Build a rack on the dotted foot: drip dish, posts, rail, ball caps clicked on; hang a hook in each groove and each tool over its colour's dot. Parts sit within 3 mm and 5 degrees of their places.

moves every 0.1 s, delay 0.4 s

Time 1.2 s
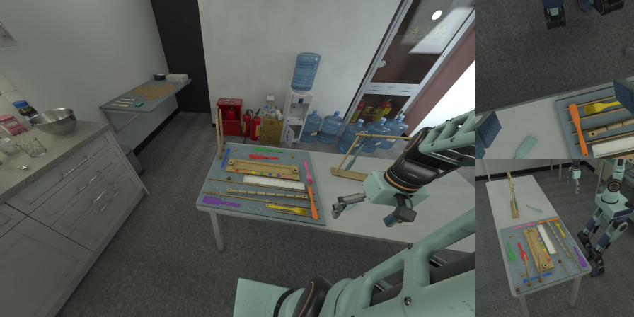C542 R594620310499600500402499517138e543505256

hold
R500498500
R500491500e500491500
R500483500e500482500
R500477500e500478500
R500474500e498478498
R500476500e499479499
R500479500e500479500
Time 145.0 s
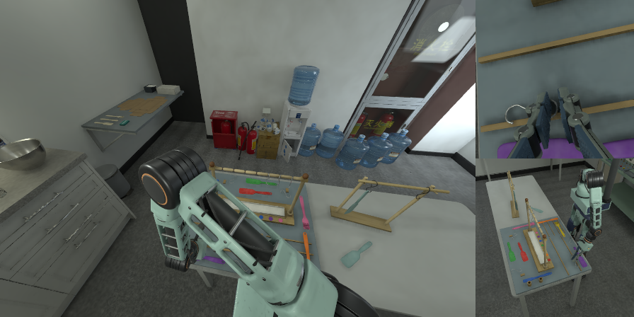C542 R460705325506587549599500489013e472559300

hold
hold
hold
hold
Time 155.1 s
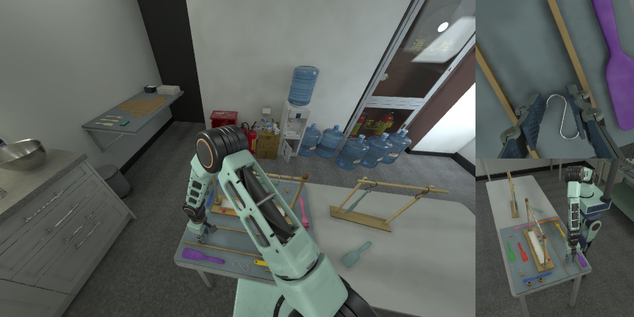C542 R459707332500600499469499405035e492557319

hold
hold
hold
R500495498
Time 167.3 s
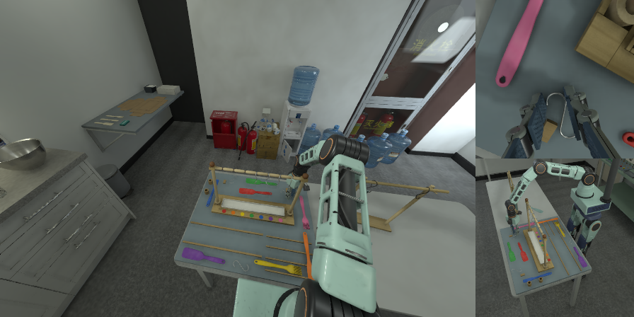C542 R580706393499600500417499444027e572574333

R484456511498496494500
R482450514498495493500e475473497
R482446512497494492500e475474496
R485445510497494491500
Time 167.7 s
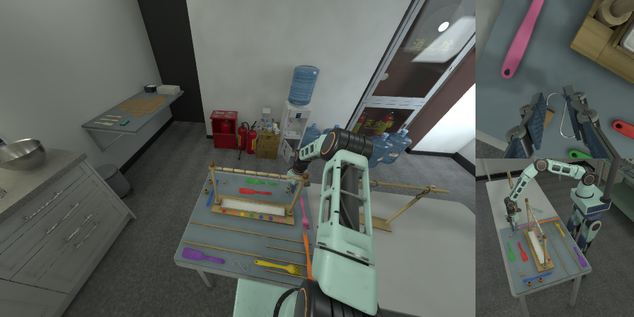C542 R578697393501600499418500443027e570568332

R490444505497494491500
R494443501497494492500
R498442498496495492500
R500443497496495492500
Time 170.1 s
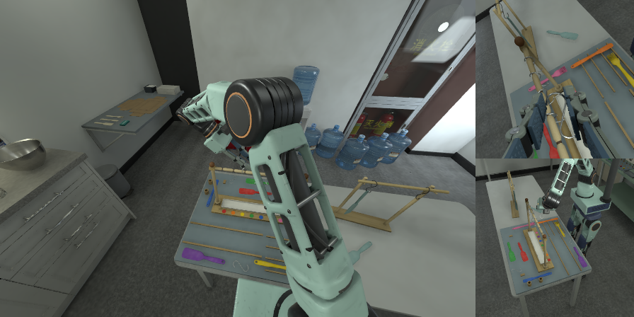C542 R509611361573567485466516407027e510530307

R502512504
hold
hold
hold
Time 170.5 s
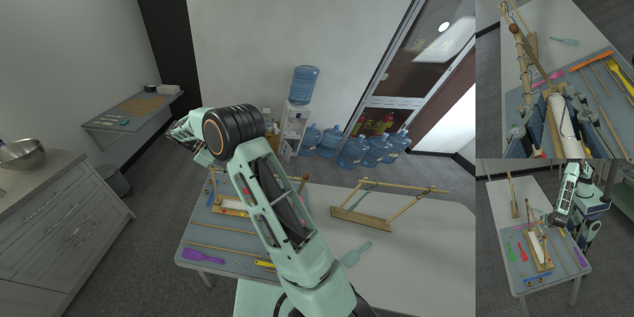C542 R502624361581557484473512404027e499543313

hold
hold
hold
R501501508500499500500
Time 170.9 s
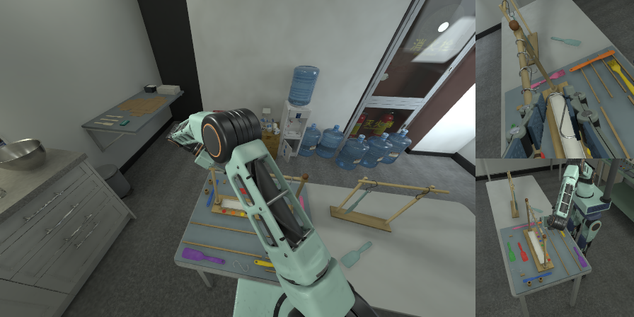C542 R503626362581556484473511404027e498546315

R501501516501498500500
R502502518501498500500
R502503516501498500500
R502505512
R501507509500499500500
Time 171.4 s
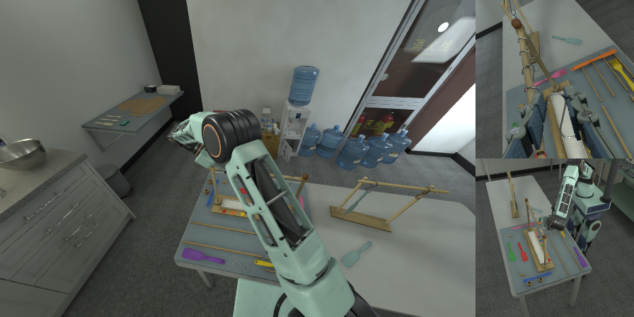C542 R503626364581556485474511404027e498547316

R501509508
R501509507
R501508504
R501507502500500500510
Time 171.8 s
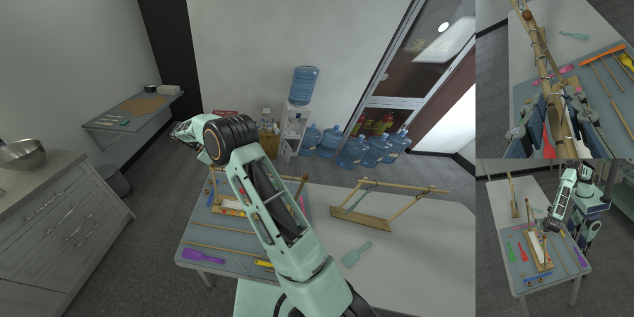C542 R504628371581557487476512404027e497551318

R500504501
hold
hold
hold
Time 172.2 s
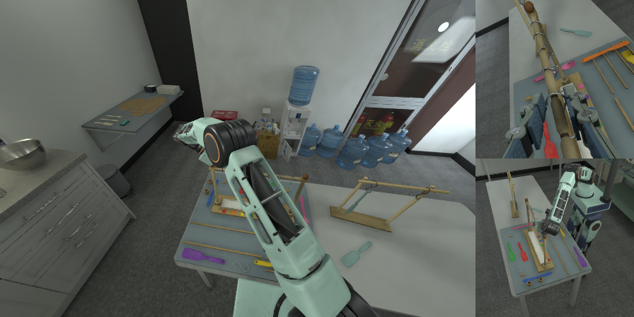C542 R504631373581557487476512404027e497555320

hold
hold
hold
hold
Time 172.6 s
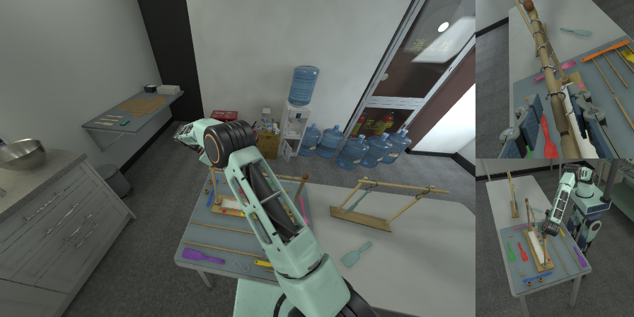C542 R504632373581557487476512404037e497555321

hold
hold
hold
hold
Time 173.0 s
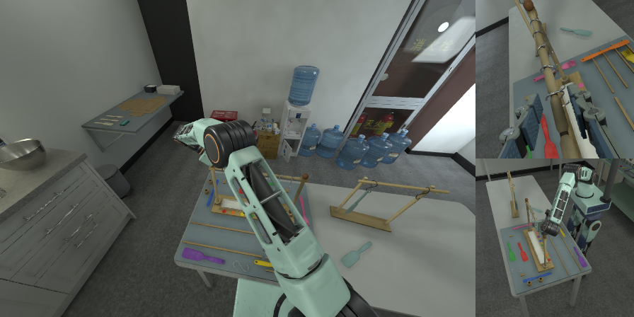C542 R504632373581557487476512404037e497555321

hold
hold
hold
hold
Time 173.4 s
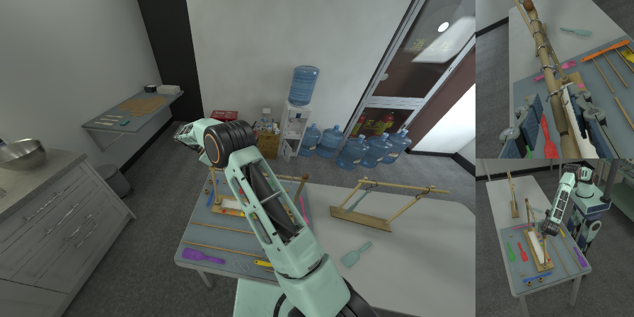C542 R504632373581557487476512404037e497555321

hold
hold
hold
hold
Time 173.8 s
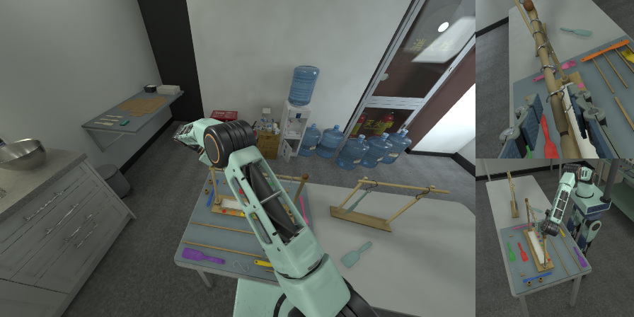C542 R504632373581557487476512404037e497555321

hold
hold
R492492501
R484484501
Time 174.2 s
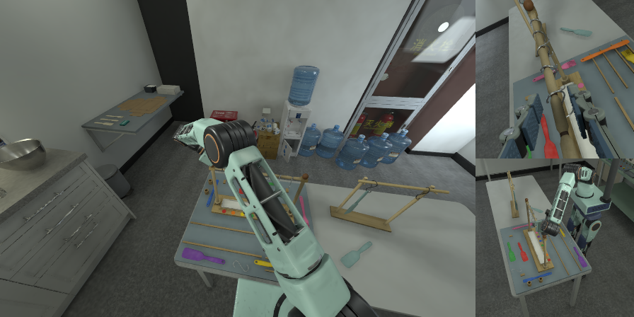C542 R504632373581557487476512404037e497555321

R480479495500500502500
R482478486501500504497
R488480470503501508500e513462482
R496489456503502512497
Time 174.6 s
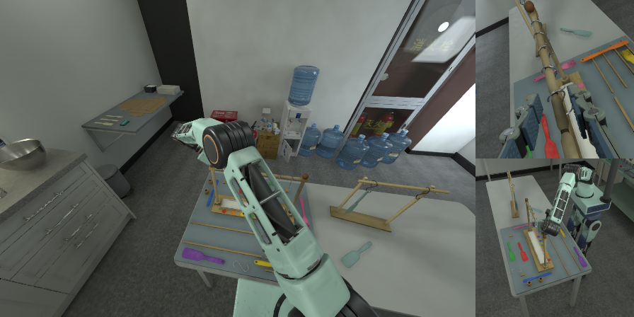C542 R501629374581557487476512404037e496556320

R511507458503503514500
R524526466503503514500
R531539474502503514500
R533542478502503514500
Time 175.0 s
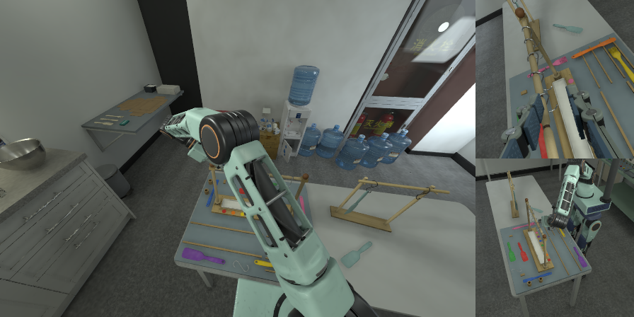C542 R495621364576564489475513404034e497547315

R533541480502503514500
R533540481502503513500
R533541481502503513500
R533541481503503513500
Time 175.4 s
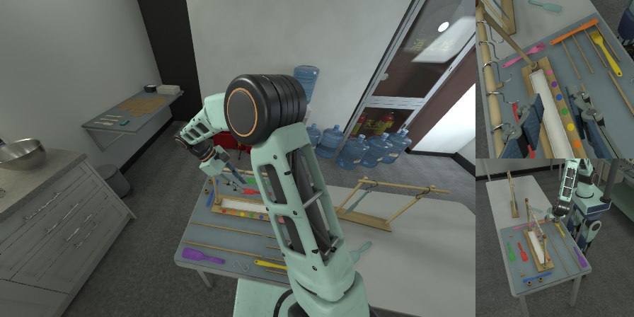C542 R506633350561579489469511406034e511529306

R533541481503503513500
R533541481503502513500
R532540481503502513500
R532540481503502513500
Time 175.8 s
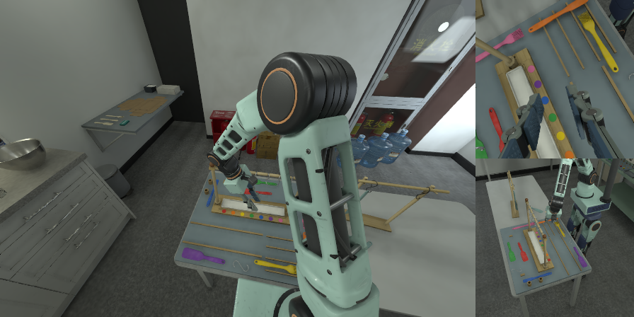C542 R521652341544589490463508408034e522523303

R533541481503502513500
R532540482503502512500
R531539482503502512500
R528536483502502511500
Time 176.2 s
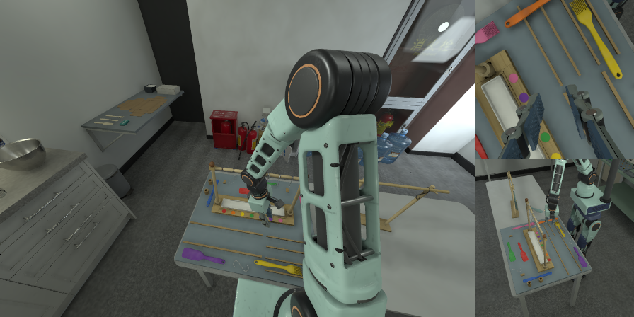C542 R535670333525596493458505409034e532522304

R522526487502502508500
R515517492502501505500
R507509496501500503500
hold
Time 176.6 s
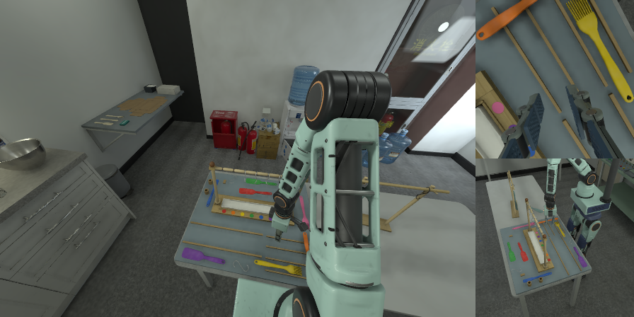C542 R549688325507600496454500411034e543530314

hold
hold
hold
hold
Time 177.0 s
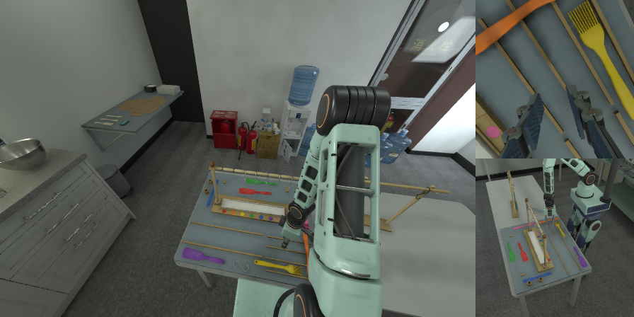C542 R555694321499600498453498412034e552537319

B498503500
B494509500
B490515500
B486520500
B483524500
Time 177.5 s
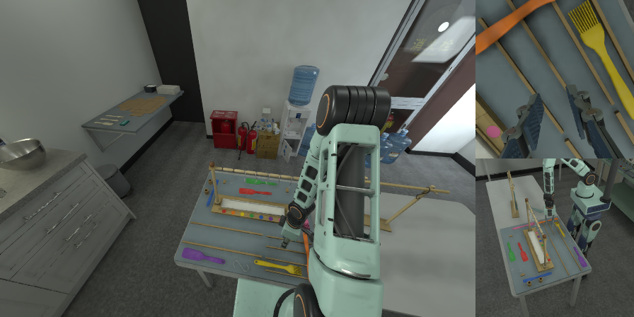C542 R555694322499600498453498412034e552537319

B480528500
B478532500
B476534501
B475535501
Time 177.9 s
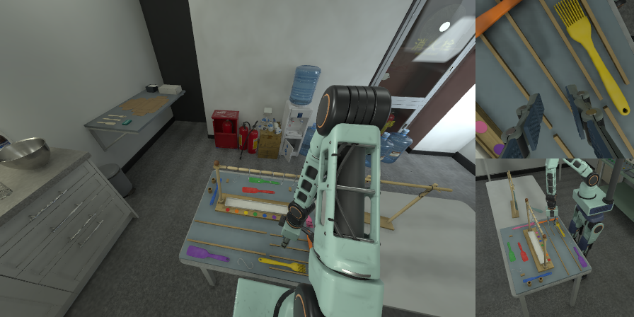C542 R555694322499600498453498412034e552537319

B476535500
B476534500
B477532500
B479530500
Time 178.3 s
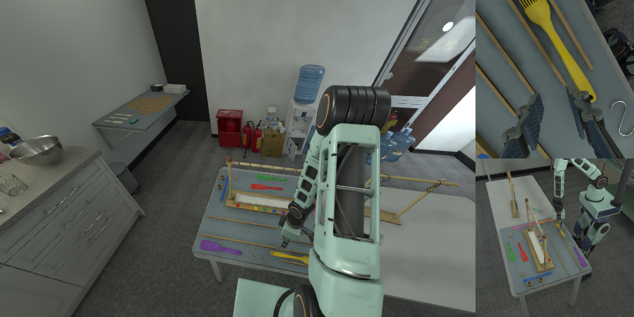C542 R555694322499600498453498412034e552537319

B482526500
B485521500
B489515500
B493510500
